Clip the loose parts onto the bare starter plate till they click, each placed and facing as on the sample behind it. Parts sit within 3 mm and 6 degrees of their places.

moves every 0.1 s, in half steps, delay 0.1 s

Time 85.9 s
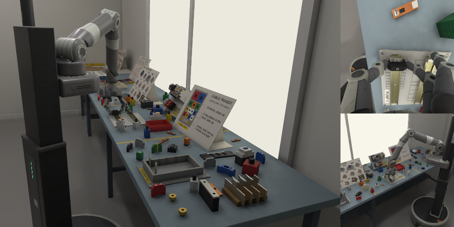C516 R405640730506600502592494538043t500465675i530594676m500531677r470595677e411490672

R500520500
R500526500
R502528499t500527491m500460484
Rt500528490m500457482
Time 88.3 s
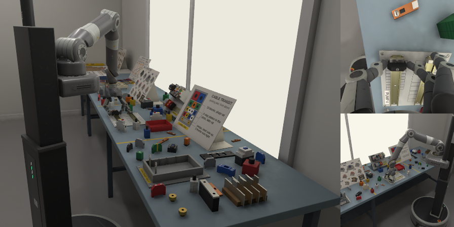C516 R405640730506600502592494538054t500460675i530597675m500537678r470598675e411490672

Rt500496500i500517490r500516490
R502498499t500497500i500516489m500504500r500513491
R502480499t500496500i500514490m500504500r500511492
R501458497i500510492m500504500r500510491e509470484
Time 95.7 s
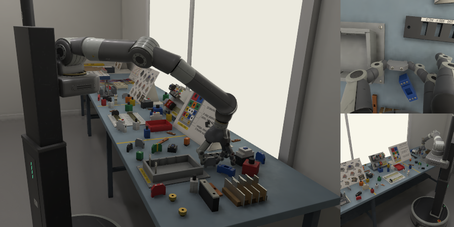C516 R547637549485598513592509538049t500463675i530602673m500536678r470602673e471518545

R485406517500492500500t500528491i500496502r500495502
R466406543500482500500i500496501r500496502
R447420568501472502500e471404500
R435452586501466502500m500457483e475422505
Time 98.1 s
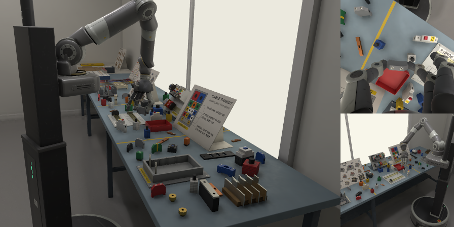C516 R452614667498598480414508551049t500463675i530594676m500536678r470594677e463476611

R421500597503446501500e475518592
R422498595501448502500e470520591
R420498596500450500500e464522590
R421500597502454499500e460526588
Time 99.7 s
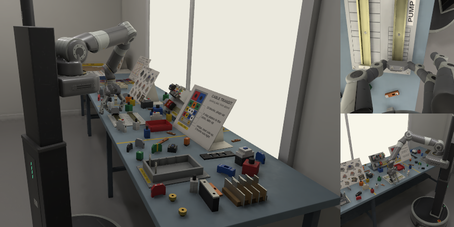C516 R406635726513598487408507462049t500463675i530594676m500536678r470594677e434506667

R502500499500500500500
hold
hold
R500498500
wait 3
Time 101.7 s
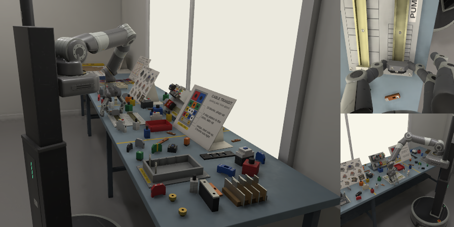C516 R406639727513598487408508462049t500463674i530594676m500536677r470594677e433510668

Rt500530491m500454482
Rt500531490m500453481
Rt500533489m500451479
R502526499
R502516499
R500506500
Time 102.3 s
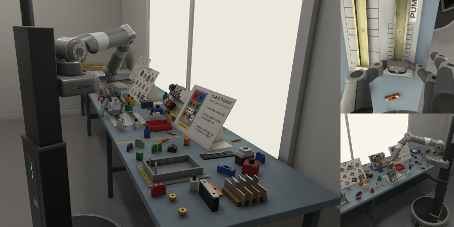C516 R406639727513598487408508462049t500463674i530594676m500536676r470594677e433510668

R500500500
R500494500
R500494500
hold
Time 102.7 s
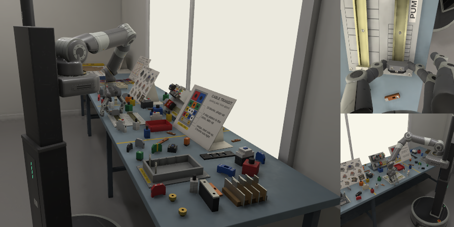C516 R406639727513598487408507462049t500463675i530594676m500535677r470594677e433509668

hold
R500498500t500517496m500474493
R500500500t500500499m500499500
Rt500498500m500501500
Rt500498500m500502500
Rt500497500m500503500
R502496499t500493500i500509496m500506500r500509496
R502480499t500493500i500519490m500507500r500517491e504488495
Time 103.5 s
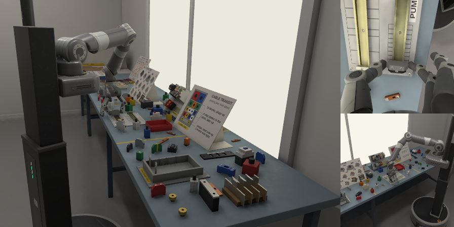C516 R406638727513598487408507462057t500459675i530594676m500539677r470595676e433509668

R500462500t500495501i500518490m500505501r500522486e504478492
R499454498t500497501i500516490r500519487e503470491
R499460498i500512491r500513490e500472493
R500476500i500510492r500508494e501488497
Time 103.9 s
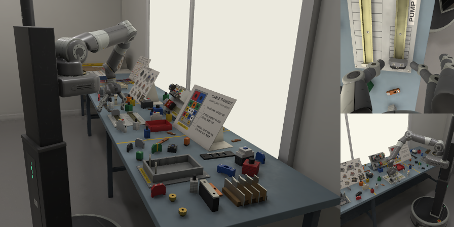C516 R406630727513598487408508462069t500453676i530616664m500545678r470619662e434503666

Ri500507494r500503497
Rr500503497
hold
hold
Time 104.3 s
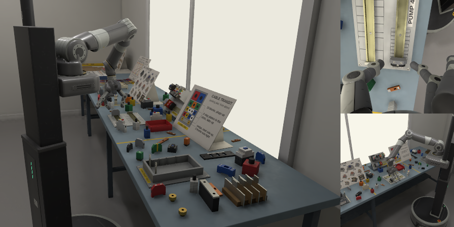C516 R406628727513598487408507462069t500453676i530624657m500546678r470624658e435502666

R502480499t500496500m500504500
R505458494500502500500
R521446471500516500500m500503500
R543446446500532500500
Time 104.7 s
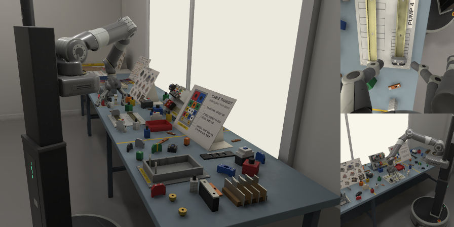C516 R407622726513598487407508464075t500450676i530624657m500548678r470624657e437496662

R562466424500546500500e559458433
R573488409499554503500e569472424
R579500403499560503500e569474417
R579500403501566502500e563474411
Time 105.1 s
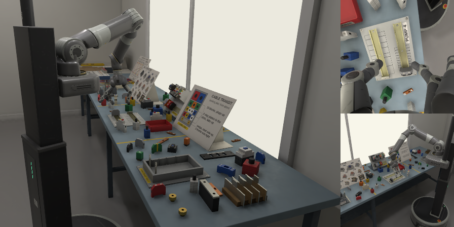C516 R421616708507598484400507500076t500449676i530624657m500549678r470625657e450487646

R579500403501570502500e557476406
R578500401501572502500e552478402
R576498405500574500500e543478400
R571500405500576500500
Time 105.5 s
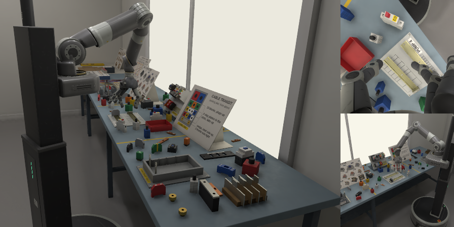C516 R438616687497599484415506552076t500449676i530624657m500549678r470624657e462482623

R568500408503576501500
R563500411503576501500
R561500412500576500500e512480407
R557500413500574500500e506482409
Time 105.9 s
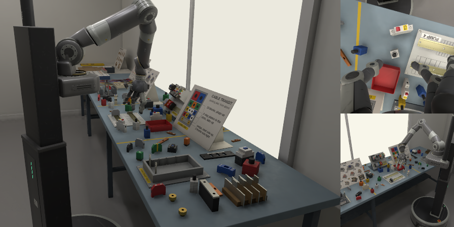C516 R455616664489599491466505594076t500449676i530624657m500549678r470624657e466477602

R553500415501574497500e498478412
R551500415501576497500
R549498416501576497500
R547500417501576497500
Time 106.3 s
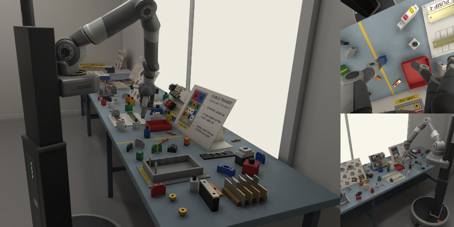C516 R465616648488599498517504598076t500449676i530624657m500549678r470624657e464471583

R543500417501574497500
R542500416501574497500e477480441
R537500416501576497500e474480445
R535498416501576497500
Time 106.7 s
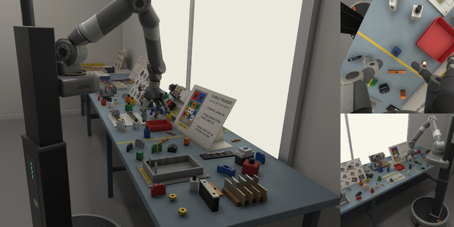C516 R476616627492599506575502567076t500449676i530624657m500549678r470624657e459466570

R530498416499574498500
R527500416499574498500
R523500414498576497500
R518500413498576497500
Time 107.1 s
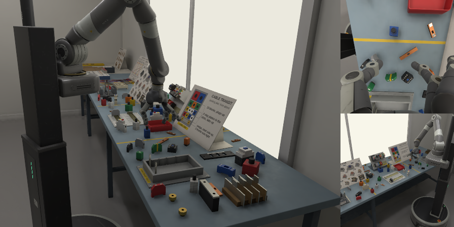C516 R482616610497600509598501521076t500449676i530624657m500549678r470625657e452461564

R512500414497574499500e475480485
R508500412497574499500e478484486
R505498412496574498500e478482493
R500498411497576499500e482482498
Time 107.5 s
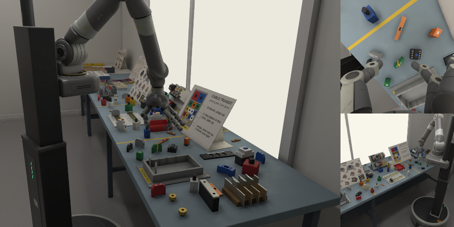C516 R484616590503600507593500463076t500449676i530624657m500549678r470624657e447457561

R493500412497576499500e483484500
R491500412497576499500
R490498410497574499500
R487498410496574501500
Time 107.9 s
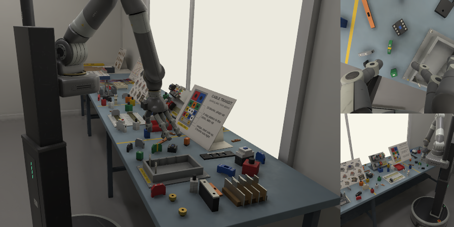C516 R483616570506600503556499417076t500449676i530624657m500549678r470624657e443454559

R484500412497574502500
R484500412497574502500
R482500406497576502500
R482500406498576501500
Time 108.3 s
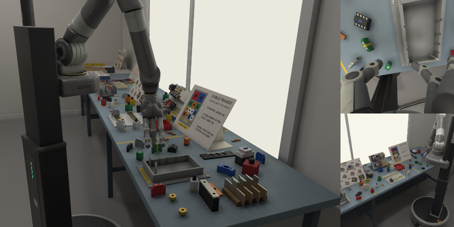C516 R479616550505600498500498400076t500449676i530624657m500549678r470624657e441454556

R479500405498574501500e490506471
R478498404497574502500e490508468
R477500402498574504500e492510467
R474500399499574503500e495512467
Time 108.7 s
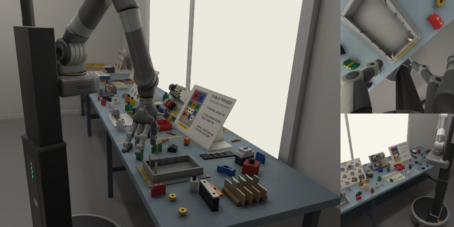C516 R475615528501600495444496417076t500449676i530624657m500549678r470624657e439456548

R472500395499576503500e492514464
R473498393498576501500e493518461
R469500388501574502500
R467500384501574502500
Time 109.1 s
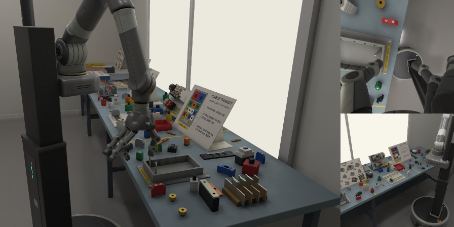C516 R467615501496600497405495469076t500449676i530624657m500549678r470624657e436460538

R466500383501570502500
R466498383501568502500
R465498381500564500500e491540451
R468500382500558500500e489544449
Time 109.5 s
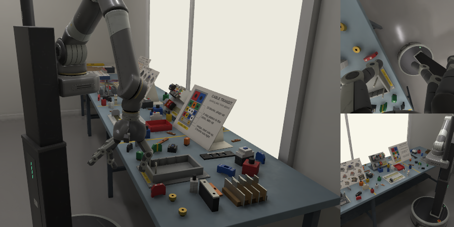C516 R461615479494600501402494517076t500449676i530624657m500549678r470624657e435468528

R468500389500550500500e491546451
R472500403500542500500e490542456
R478500428500530500500e492534467
R485500452498518501500e494522480
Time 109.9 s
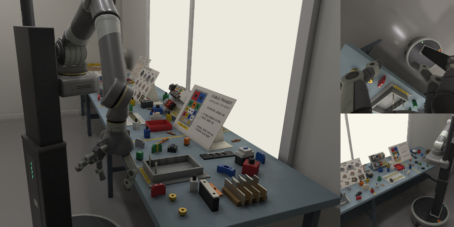C516 R454615455494600504414493551076t500449676i530624657m500549678r470624657e433478518

R494500477e496510491
Re499502498
R501498502499500498500
hold
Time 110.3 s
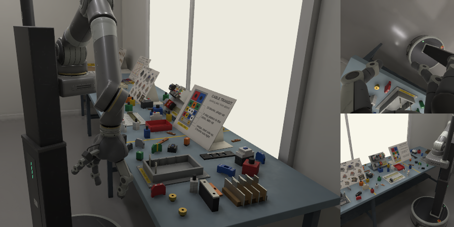C516 R453615451494600504417493556076t500449676i530624657m500549678r470624657e432479517

R498500501500500500500
B500500504
B499500511
B499500520
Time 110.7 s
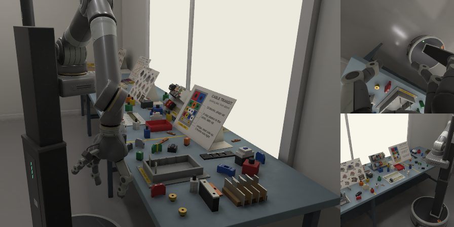C516 R454615452495600504417493555076t500449676i530624657m500549678r470624657e433479517

R501500502 B499500528
B499500536
B498500543
R501500502 B497500549
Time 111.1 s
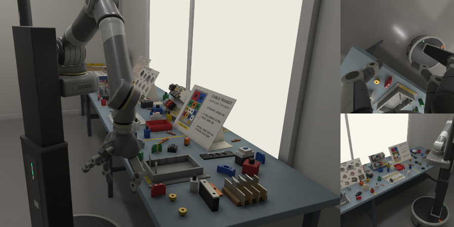C516 R465615460494600503412493547076t500449676i530624657m500549678r470624657e439479524

B497500555
B497500561
R501498502 B497500566
B497500570
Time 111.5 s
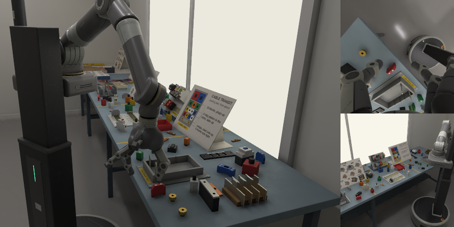C516 R483615477494600502405493531076t500449676i530624657m500549678r470624657e446479536

B497500574
B497500577
B496500579
B496500580
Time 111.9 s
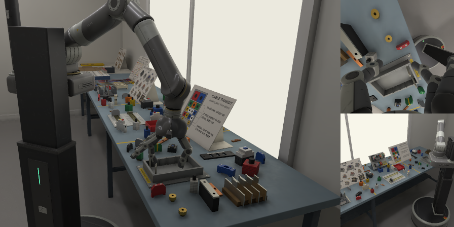C516 R502615504493600500401493508076t500449676i530624657m500549678r470624657e453479553

R500500500 B496500581
B496500581
B496500580
B497500578
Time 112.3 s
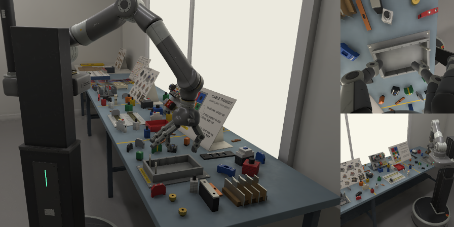C516 R515615537493600499402493483076t500449676i530624657m500549678r470624657e455479573

B497500575
B497500571
B497500568
R499500498 B497500563
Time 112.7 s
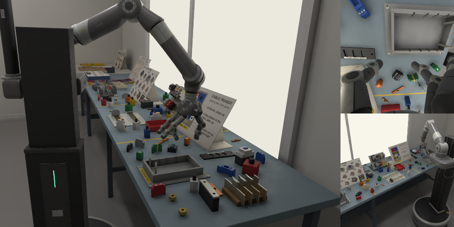C516 R519615570494600497408493461076t500449676i530624657m500549678r470624657e453479590

B497500556
B497500550
B498500544
B498500537
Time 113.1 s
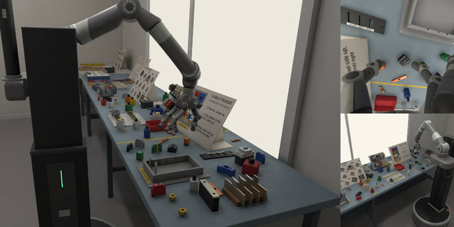C516 R518615594494600496416493446076t500449676i530624657m500549678r470624657e449479602

R499500498 B498500529
R501500497 B499500521
B500500513
R501500497 B500500506
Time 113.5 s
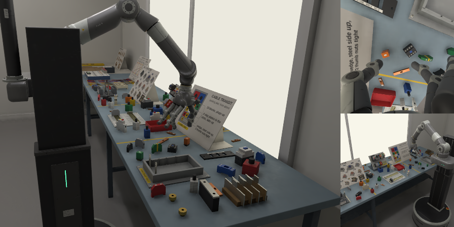C516 R515615605495600496421493439076t500449676i530624657m500549678r470624657e446479607

B501500501
B505500499
B510500499
B515500499
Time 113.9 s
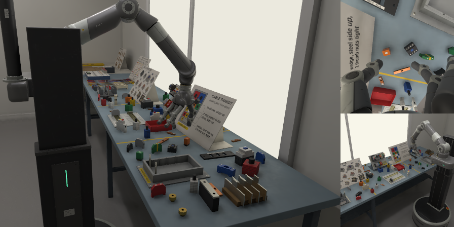C516 R515615606495600496421493439076t500449676i530624657m500549678r470624657e445479608

R498498504 B519500499
B523500498
B526500498
B530500498
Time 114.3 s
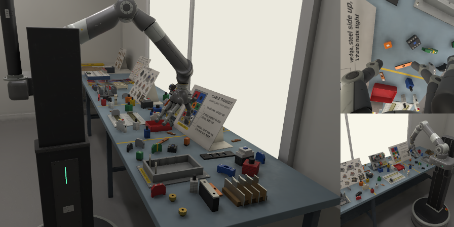C516 R511615615495600496421493439076t500449676i530624657m500549678r470624657e441479617

B535500498
B539500498
B542500498
B545500498
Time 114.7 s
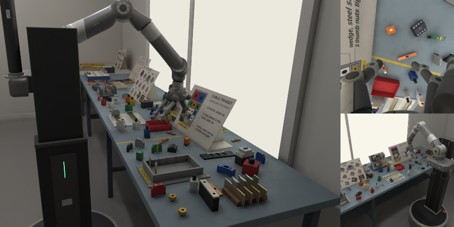C516 R504615629495600496421493439076t500449676i530624657m500549678r470624657e434479632

B549500498
B552500498
B555500498
R500500500 B557500499
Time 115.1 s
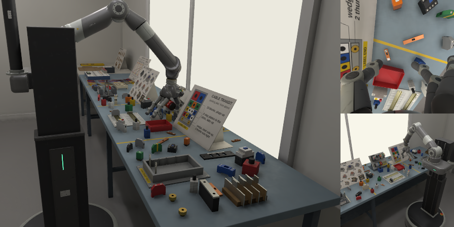C516 R495615648495600496420493440076t500449676i530624657m500549678r470624657e425479653

B560500498
B562500498
B565500498
B567500498
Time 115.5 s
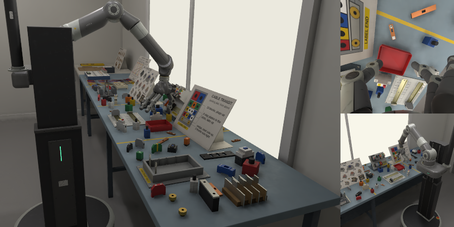C516 R484615672495600496420493440076t500449676i530624657m500549678r470624657e414479678

B568500498
B570500498
B571499498
B572499497
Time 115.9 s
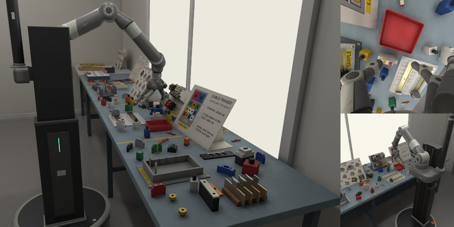C516 R472615700495600496420493441076t500449676i530624657m500549678r470624657e402479706

B573500499
B574500500
B574500498
B573500498
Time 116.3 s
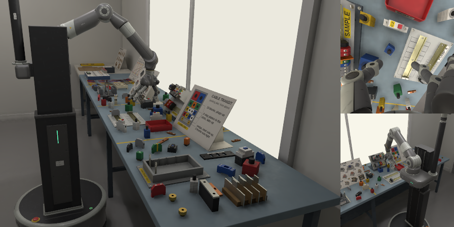C516 R459615729495600496419493441076t500449676i530624657m500549678r470624657e389479736

B573500498
B573500497
B572500497
B571500498
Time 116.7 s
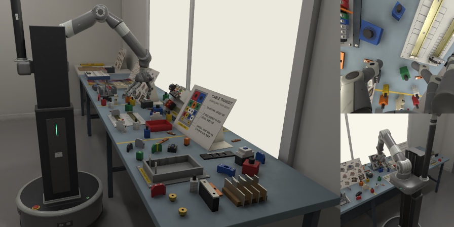C516 R445615762495600496419493442076t500449676i530624657m500549678r470624657e376479765

B570500498
B568500498
B566499498
B565499498
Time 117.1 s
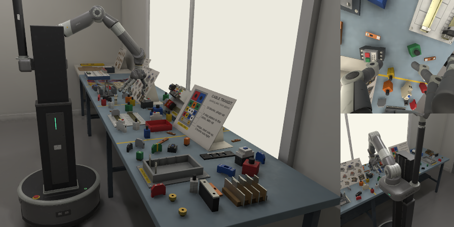C516 R434615786495600496419493442076t500449676i530624657m500549678r470624657e364479793

B562500500
B560500500
B557500498
B555500498
